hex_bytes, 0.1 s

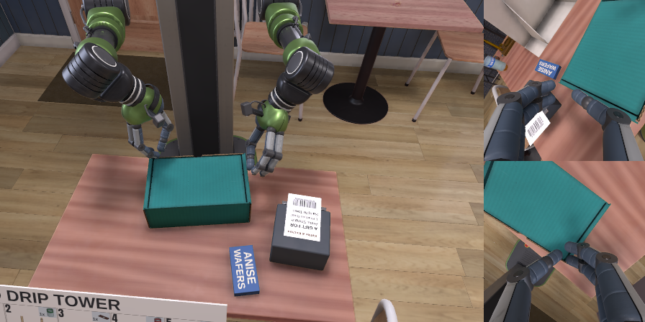R -182 595 568, 11 99 -12, -72 0 -69, 4, tips 0 -11 145, 12 9 147, -12 10 147. L 44 602 524, -31 71 -63, -44 48 76, 23, tips 0 19 144, 12 -22 146, -12 -21 145. Base. Camera 742, 2 74 67, 100 -2 0

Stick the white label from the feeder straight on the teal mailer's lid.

8A481E7EF8907E48B9FEF80080E8008008008008007EF80176F7FD7CE88A7FB8AED2380081E8128007F980E800800800800800800
